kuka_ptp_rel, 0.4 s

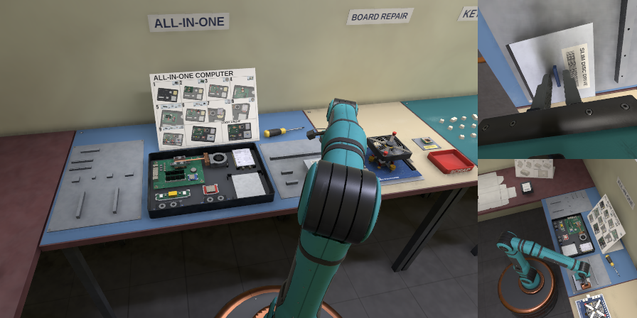R joints 23 -8 117 0 71 59, 519 -197 48, 0 0 -100, 99 14 0, 20. Camera -293 213 786, 75 -8 -65, -7 -100 3

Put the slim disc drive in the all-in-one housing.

PTP_REL {A1 -0.03, A2 0.09, A3 0.39, A4 0.00, A5 -0.48, A6 0.03}
